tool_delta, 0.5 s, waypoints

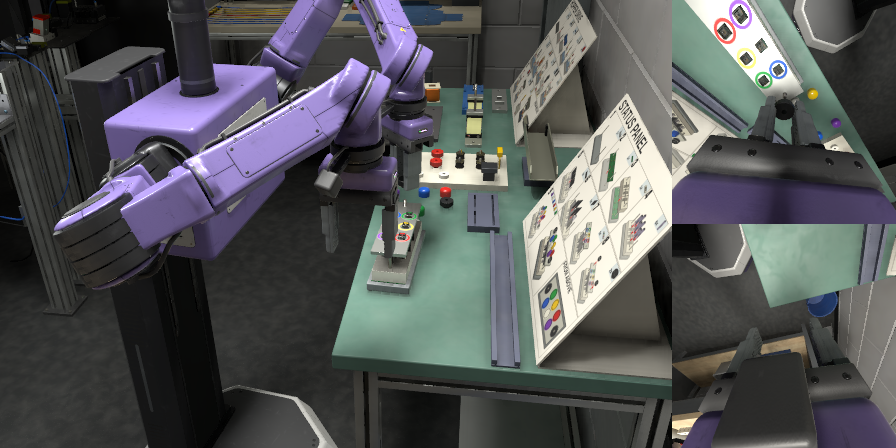R 13 490 816, 0 100 0, 97 0 -25, 70. L 102 543 1120, 0 100 0, -51 0 86, 26. Camera 672, -2 49 87, 100 4 0

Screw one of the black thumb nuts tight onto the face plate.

R500500500 L500501523500499499489
